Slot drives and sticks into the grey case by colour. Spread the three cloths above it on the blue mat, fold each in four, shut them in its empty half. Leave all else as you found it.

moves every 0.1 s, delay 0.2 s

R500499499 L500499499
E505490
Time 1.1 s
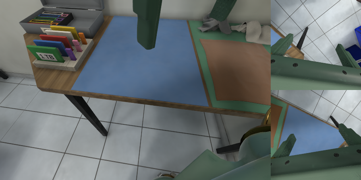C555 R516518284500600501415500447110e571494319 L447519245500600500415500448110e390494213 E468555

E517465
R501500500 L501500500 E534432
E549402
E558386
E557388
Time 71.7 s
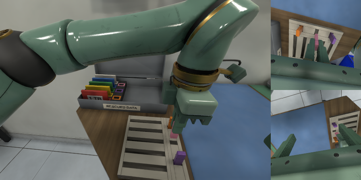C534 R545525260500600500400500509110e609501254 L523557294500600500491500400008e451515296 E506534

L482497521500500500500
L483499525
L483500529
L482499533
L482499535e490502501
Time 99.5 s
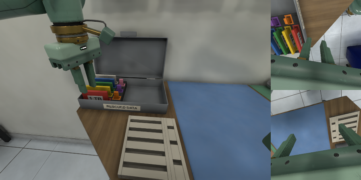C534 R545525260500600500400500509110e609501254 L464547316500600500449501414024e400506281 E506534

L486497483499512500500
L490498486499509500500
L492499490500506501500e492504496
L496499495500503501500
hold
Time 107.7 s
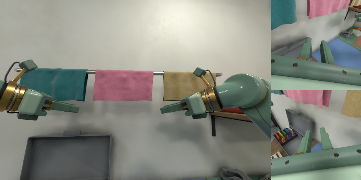C494 R523505353424518563561487578023e593558295 L452506346562518576576513436024e383544264 E494494

R492487510501501512500 L505487514504499489500e507504508
R495491506501500508500 L504490509503500492500
R496495502501500504500
R499498501
L500499499
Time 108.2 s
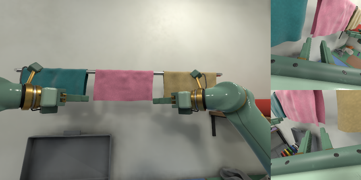C494 R519499359422501563563500578023e586561298 L455499354564501577577500436024e387546268 E494494

hold
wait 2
R500499498 L501499499
R500498498 L502498498
hold
hold
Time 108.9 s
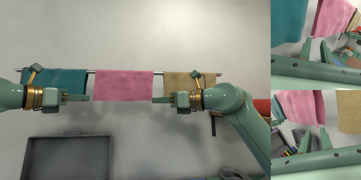C494 R519499359423500563563500577023e586561298 L455499354564500577577500436024e387546269 E494494

hold
R500497500 L502500503
R500495501 L504500507
R499495502 L505500509
R498495503 L504500508500499499500
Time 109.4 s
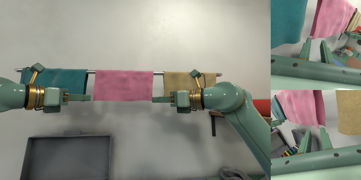C494 R519497360423500563563500577023e586560298 L456499356564500577577500436024e389546270 E494494

R498496504 L505500507
R498498504 L505500507500500500500
R496499505 L506499507
R493499505 L507498507
R492499504 L507499506
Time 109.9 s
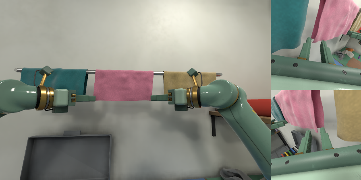C494 R517496362423500563563500577023e584558299 L459500360563500577577500437024e392545273 E494494

R492500504 L507499505
R492499504 L506499505
R492499503 L506499504
R495499501 L505499502
hold
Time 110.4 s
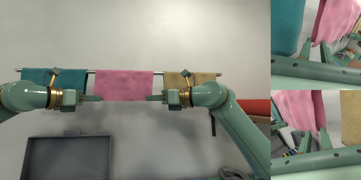C494 R513496365423500563563500577023e580557300 L463500364564500577577500436024e396544275 E494494

R500499499
hold
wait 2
R500499499500500500477 L500499499500500500490
L500499499500500500490
L500499499500500500491
